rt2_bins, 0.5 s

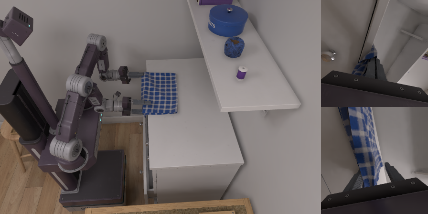R 432 94 866, 99 0 -15, 15 0 99, 65. L 403 358 878, 96 -24 17, -14 13 98, 3. Camera 454 -729 1842, 4 64 -76, 100 -6 0

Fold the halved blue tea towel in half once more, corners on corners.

0 128 128 128 128 128 128 106 128 132 128 111 137 126 255
